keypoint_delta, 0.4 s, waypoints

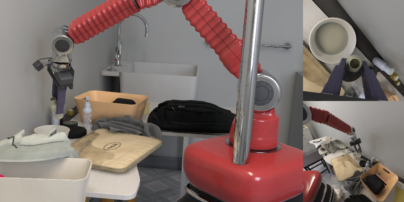R -323 365 1508, -15 91 39, -50 -41 76, 34. Camera 498, 1 21 98, 100 -4 0

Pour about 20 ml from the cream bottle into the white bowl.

R502523484483481550471474515
